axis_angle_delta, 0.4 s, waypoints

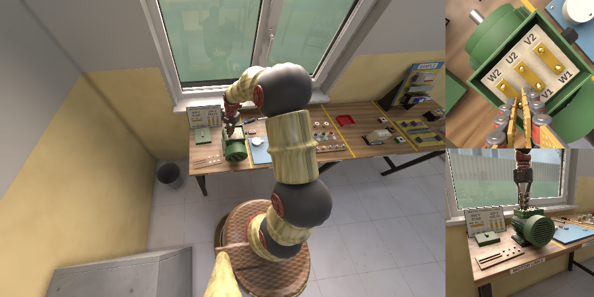R 600 80 205, -1 0 -100, -67 -74 1, 6. Camera 47 185 950, 51 -6 -86, -11 -99 0

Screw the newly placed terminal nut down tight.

position: 0.2 0.0 0.2; rotation: -0.01 0.00 -1.00 54.0; gripper: 0.0
